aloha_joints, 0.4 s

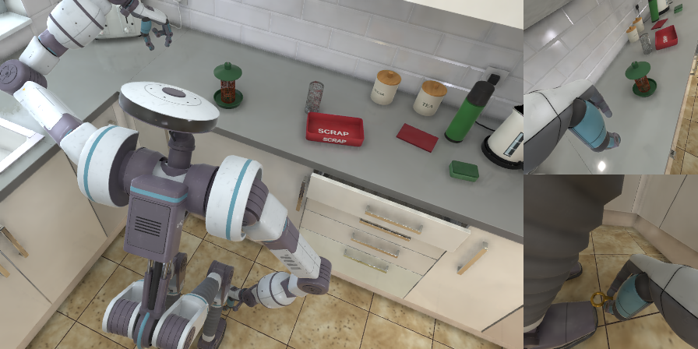R joints 42 38 -93 71 42 8 5, 142 -112 115, -30 20 -93, 60 80 -2, 0, tips 22 44 153, 25 73 154, 9 55 79. L joints 134 68 -68 104 105 -81 -5, 685 328 1144, 0 -1 -100, -71 71 0, 24, tips 21 -28 154, 22 -89 155, 9 -54 93. Torso joints 296. Camera -503 -380 1958, 63 13 -76, 27 -96 6
[2.344, 1.191, -1.183, 1.815, 1.841, -1.422, -0.082, 0.20, 0.021, -0.028, 0.154, 0.022, -0.089, 0.155, 0.009, -0.054, 0.093, 0.725, 0.658, -1.628, 1.247, 0.728, 0.140, 0.084, 0.00, 0.022, 0.044, 0.153, 0.025, 0.073, 0.154, 0.009, 0.055, 0.079, 0.296]

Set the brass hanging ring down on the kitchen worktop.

[2.342, 1.191, -1.183, 1.815, 1.841, -1.421, -0.083, 0.20, 0.021, -0.028, 0.154, 0.022, -0.089, 0.155, 0.009, -0.054, 0.093, 0.805, 0.664, -1.712, 1.229, 0.766, 0.173, 0.127, 0.00, 0.023, 0.052, 0.150, 0.026, 0.066, 0.152, 0.009, 0.055, 0.079, 0.297]
